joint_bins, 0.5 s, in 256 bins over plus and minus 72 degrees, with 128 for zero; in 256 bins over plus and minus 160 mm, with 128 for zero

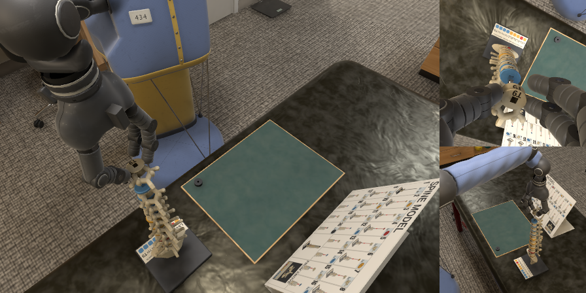R joints 145 28 -134 95 -69 48 19, 771 -216 1138, -2 9 -100, -63 77 8, 25, tips 0 -22 176, 15 26 178, -15 24 180. Torso joints 522. Base. Camera 1097 -186 1551, -56 23 -79, 41 91 -3

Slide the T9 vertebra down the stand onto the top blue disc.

127 129 128 129 128 127 129 17 128 128 128 128 128 128 128 128 128 128 128 128 128
